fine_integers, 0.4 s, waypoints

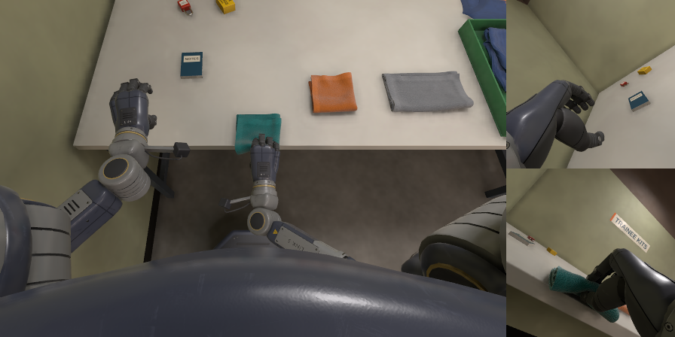R 421 -13 34, 83 0 -56, 56 0 83, 5, tips 14 31 125, 20 51 126, 5 51 126, -13 48 122, -28 49 110. L 453 253 172, 63 11 -77, -75 -13 -64, 49, tips 14 -15 125, 21 -79 126, 4 -79 126, -13 -80 122, -28 -82 109. Base. Head 0 69. Camera 88 1 684, 36 0 -93, 0 -100 0
42105,-1304,3365,16357,16352,8636,533,1436,3098,12516,1960,5131,12584,463,5131,12553,-1272,4751,12167,-2806,4926,10965,45344,25298,17182,-19416,16408,-5971,4930,1447,-1489,12451,2119,-7910,12570,393,-7928,12565,-1281,-7954,12190,-2785,-8155,10949,0,0,0,-12,11996

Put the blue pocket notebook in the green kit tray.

43272,-1340,6781,17241,17229,7688,0,1841,6493,11115,1946,3285,11810,490,4247,12068,-1244,4714,12156,-2760,4960,10965,45330,25302,17198,-19414,16401,-5983,4958,1462,-1493,12451,2115,-7852,12572,397,-7908,12561,-1277,-7946,12193,-2780,-8141,10945,13,-4,0,-10,11995
